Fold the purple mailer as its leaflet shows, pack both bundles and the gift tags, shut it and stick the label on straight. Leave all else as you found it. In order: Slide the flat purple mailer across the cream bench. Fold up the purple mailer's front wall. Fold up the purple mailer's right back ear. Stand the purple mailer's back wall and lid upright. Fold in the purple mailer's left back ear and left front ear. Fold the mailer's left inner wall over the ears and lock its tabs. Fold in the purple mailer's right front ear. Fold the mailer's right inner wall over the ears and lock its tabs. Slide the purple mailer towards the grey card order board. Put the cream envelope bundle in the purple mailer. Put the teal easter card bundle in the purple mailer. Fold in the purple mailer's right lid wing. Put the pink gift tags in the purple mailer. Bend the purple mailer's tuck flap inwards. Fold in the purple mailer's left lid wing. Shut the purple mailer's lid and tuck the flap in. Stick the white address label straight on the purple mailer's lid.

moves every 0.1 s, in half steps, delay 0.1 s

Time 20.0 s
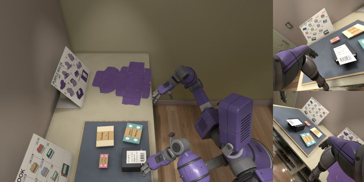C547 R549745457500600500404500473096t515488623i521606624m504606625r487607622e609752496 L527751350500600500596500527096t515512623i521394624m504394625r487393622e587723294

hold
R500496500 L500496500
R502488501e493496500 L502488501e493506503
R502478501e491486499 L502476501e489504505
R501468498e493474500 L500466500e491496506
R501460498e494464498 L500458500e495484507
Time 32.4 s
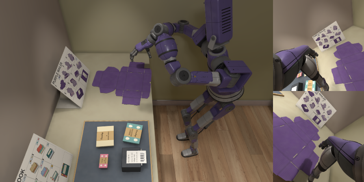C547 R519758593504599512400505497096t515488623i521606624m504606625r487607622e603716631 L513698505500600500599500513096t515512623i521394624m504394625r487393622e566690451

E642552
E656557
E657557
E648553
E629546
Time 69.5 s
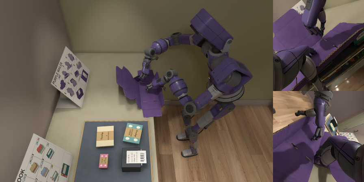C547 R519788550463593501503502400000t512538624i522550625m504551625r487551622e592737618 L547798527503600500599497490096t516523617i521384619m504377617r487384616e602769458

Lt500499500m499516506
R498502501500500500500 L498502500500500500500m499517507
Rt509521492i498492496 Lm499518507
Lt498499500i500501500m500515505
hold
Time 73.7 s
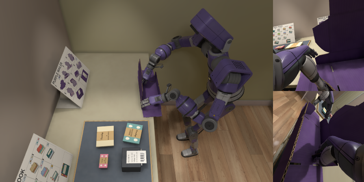C547 R522796545471595512463500407000t519537625i526548624m503549625r488550621e594744615 L529787485477590537594511531096t514517621i521391623m504391623r487390620e621769430

L494514507507502479500t501496501
L494514507507504479500
L495508505506504485500t502497500
L497504503t502498500i500501500
hold
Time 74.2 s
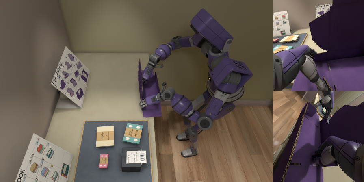C547 R522796545471595512463500407000t519537625i526548624m503549625r488550621e594744615 L529788486490590541596498529096t515514621i521391622m504391623r487390620e616768431

Lt502500500
hold
hold
L498504501
Lt501501500
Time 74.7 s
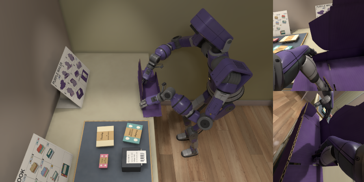C547 R522796545471595512463500407000t519537625i526548624m503549625r488550621e594744615 L529789486489590541596498529096t515514621i521391622m504391623r487390620e616768431

L498504501
hold
hold
hold
R504532507 L507500506499500504500
L517498508496504507500
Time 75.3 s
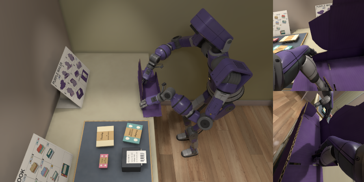C547 R522796545471595512463500407000t519537625i526548624m503549625r488550621e594744615 L530789487489590541596499529096t515515621i521391622m504391623r487390620e617768431

R504534507 L521496509496510509500
L518496510498518508500
L513498515498526508500t501499501
L510500519498530510500i501502501
L505500532499520506500e494494490
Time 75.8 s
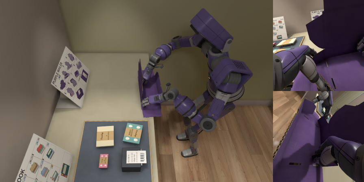C547 R522796545471595512463500407000t519536625i526548624m503549624r488550621e594744615 L534788489488591541599507514096t515515621i520390622m504391623r487390620e620767426

L498500543501508502500
L494502550
L493504554i503502501
L493506556t503499500
L493504554
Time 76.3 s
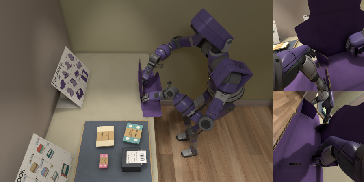C547 R522796545471595512463500407000t519536625i526548624m503549624r488550621e594744615 L534788501489590542599509508096t513514622i521394624m504391623r487390620e617769433

L494502534t504500500i503498499
L494502515i500498499m501497500
Lt502502499i499498499
Lm501496500
hold
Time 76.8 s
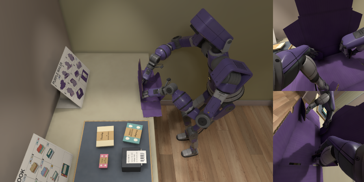C547 R522796545471595512463500407000t519536625i526548624m503549624r488550621e594744615 L534788505488590542599509508096t517514621i522391622m503392624r487390620e616770436

Lt501502500m501496499
Lt500502500m501496499
L495498485
L498494446
L500492412t499501499m501495498
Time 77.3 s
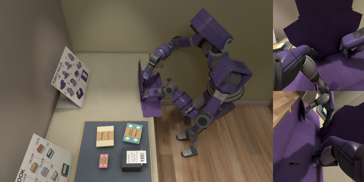C547 R522796545471595512463500407000t519536625i526548624m503549624r488550621e594744615 L534787501488590542599509508096t517515621i522392622m505391624r487390620e617769433

L503492398m500497499
L503494417t498500500m500501500e527468430
L500496457m499503501
hold
hold
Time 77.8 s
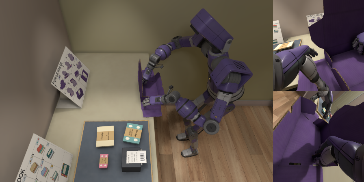C547 R522796545471595512463500407000t519536625i526548624m503549624r488550621e594744615 L535786484489590542599509508096t515516621i521391622m504389624r487390620e622764420

hold
L498502501
hold
hold
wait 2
L529506466508498500500t500497502i500502502m500504502r500502502
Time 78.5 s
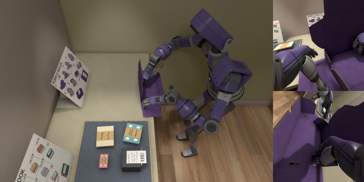C547 R522796545471595512463500407000t519536625i526548624m503549624r488550621e594744615 L535786484489590542599509508096t515516621i521391622m504390624r487390620e622764420

L562510430518496502500t500492503i500507503m500510501r500508502
L580512414522494503500t500488503i500511503m500513501r500512502
L579512416522494501500t500489502i500511502m500512500r500511501
L575512419522494501500i500509500m500512500r500512500
L567520423524494504500t500499500i500510500m500505500r500510500
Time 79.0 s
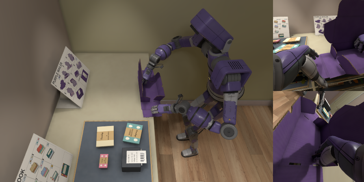C547 R522796545471595512463500407000t519536625i526548624m503549624r488550621e594744615 L554788464484581557599509514082t515503625i521405626m504406625r488404622e650749401

L547548441525494506500t500496500i500504500m500505500r500504500
L520574466523492505500i500504500r500503500
L502576500519492505500t500496500
L490558533512494503500t500496500
L486548552506494501500t500496500
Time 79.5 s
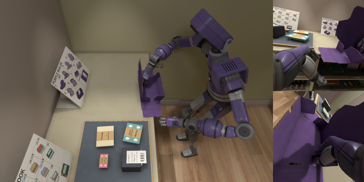C547 R522796545471595512463500407000t519536625i526548624m503549624r488550621e594744615 L560801458477569569597510521072t515498625i521411625m504411625r488411622e657747401

L487536556504494501500t500495500i500504500m500502500
L491502557t500499500i499500500m500501500
L493466556m500499500
L493448554t500501500i500498500m500499500
L493446554
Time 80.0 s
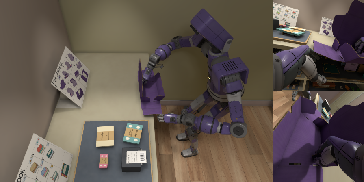C547 R522796545471595512463500407000t519536625i526548624m503549624r488550621e594744615 L558802472475567570596510525068t515495625i520412625m504412625r488411622e661761415

L493448554
L491452557498500500500i501500500e486532540
L490462561490498500500e484540558
L489472563483494502500e489548584
L490480559479490503500e494546597
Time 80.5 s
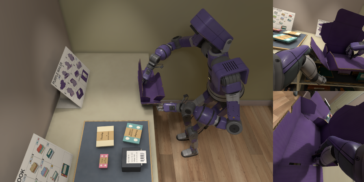C547 R522796545471595512463501407000t519536625i526548624m503549624r488550621e594744615 L556789487474570567596512526069t515495625i521411625m504411625r488411622e659771430

L491488547477486501500e495538593
L491492539478484499500
L488494534480486497500
L472494522485494492500
L457494508493502488500
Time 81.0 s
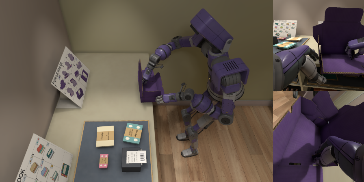C547 R522796545471595512463500407000t519536625i526548624m503549624r488550621e594744615 L554786496466581549592517536068t515495625i520412625m504411625r488411622e655778451

L449494500495506485500i502499500
L449494500495508486500t500499500e414500482
L467498502496506491500e441496478
Lt501496500i501502500m500501500r500504500
Lt501491500i500505500m500502500r500506500
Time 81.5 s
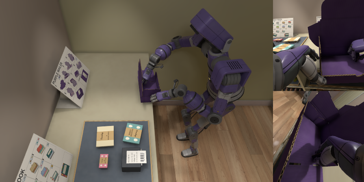C547 R522796545471595512463500407000t519536625i526548624m503549624r488550621e594744615 L545785496476585546594509532072t514499624i521412625m504411625r488411622e639779449

Lt501486500i500507500m500504500
Lt501488501m500503500
Lt500491500m500503500r500503500
Lt500495500r500504500
L497500503497500503500t500498500i501504500
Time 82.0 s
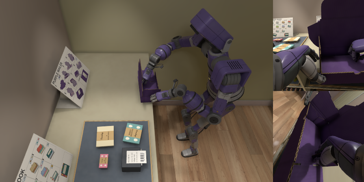C547 R522796545471595512463500407000t519536625i526548624m503549624r488550621e594744615 L545785496476585546594509532062t515492625i520414625m504415625r488418622e639779449

L498494508486498515500t500499500
R504536509 L499488512476496523500t500499500i501502500m500499500
L500486516473498527500t500499500e515502506
L499486520471502526500e509500498
L498490524470512522500
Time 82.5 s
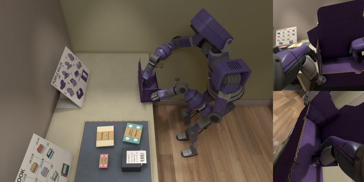C547 R522796545471595512463500407000t519536625i526548624m503549624r488550621e594744615 L545782497459587529590532531065t514495624i519415625m504415625r488421622e642779451

L497494530470522514500t501498500
L494498534472530506500
L491502539476536498500i505502501
L491504545480540491500
L490508543480542487500
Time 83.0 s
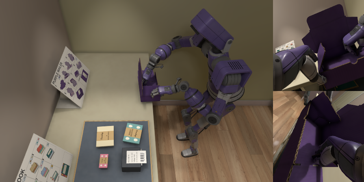C547 R522796545471595512462501407000t518536625i526547624m503548624r488549620e595744615 L544780501460590518591540506066t515496624i517413625m503415625r488421622e634778447

L492514527482538481500
L492514519480534479500
L493516519481530475500
L494520517480526473500
L494522515478524470500
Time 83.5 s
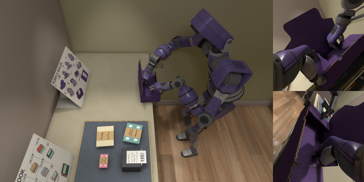C547 R522796545471595512463500407000t518536625i526547624m503549624r488549620e594744615 L544782507481598509594520471065t514496624i521416626m504414625r487420621e617773444

L495526513479518468500
L495528511477512466500e433474515
L494528507475506465500e427466514
L494524501473502465500t500499500e425458511
L495524497475498465500e430454510
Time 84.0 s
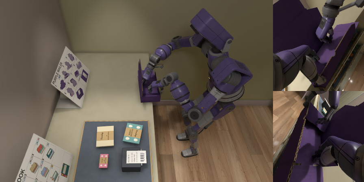C547 R522796545471595512463500407000t518536625i526547624m503549624r488549620e594744615 L544786509505599491592492461064t515494624i521416626m504415625r488420621e600766448

L494522492477496468500i500496500m500497500r500491500e439456508
L503518488483500475500r500492500e460466495
L526510486497514493500r499498500e497486462
L537506484511526507500t500499500i500503500m500502500r499507500e527502438
L529506482514534510500t500501500i500499500m500499500r499499500
